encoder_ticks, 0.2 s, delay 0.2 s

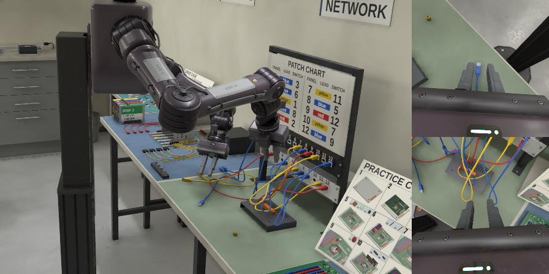R joints 32 61 -33 106 -74 -14 65, 493 -249 283, 27 33 -91, 77 -64 0, 23. L joints 36 33 -65 77 -71 6 -2, 347 39 117, -37 -60 -71, -86 51 2, 23. Torso joints 925. Base. Camera 16 -1594 805, 19 93 -31, 98 -18 4
2408,2740,1673,3255,1202,1886,2793,23,2462,2418,1307,2929,1237,2112,2020,23,925,0,0,2048

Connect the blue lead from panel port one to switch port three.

2407,2740,1673,3256,1202,1887,2793,23,2469,2369,1255,2831,1269,2128,1938,23,925,0,0,2048
